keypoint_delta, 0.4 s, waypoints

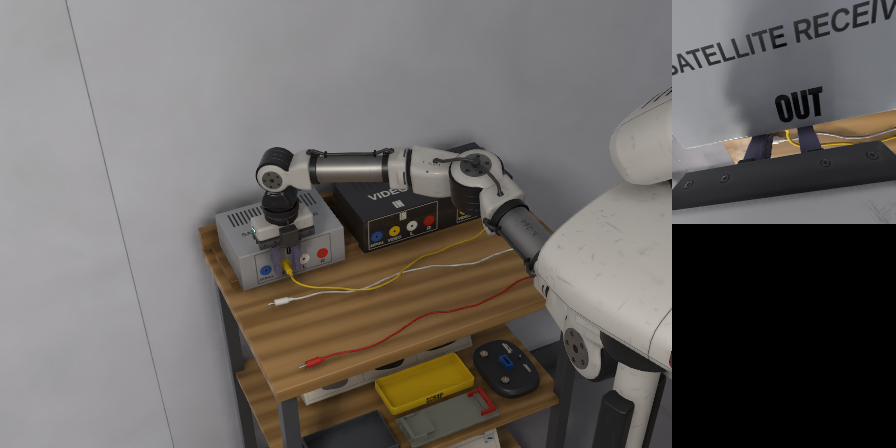R -153 1098 1361, 0 100 0, 92 0 40, 28. Base. Camera 1143, -3 59 80, 100 5 0

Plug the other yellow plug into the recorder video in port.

R547463487496499504499500495 B500500500
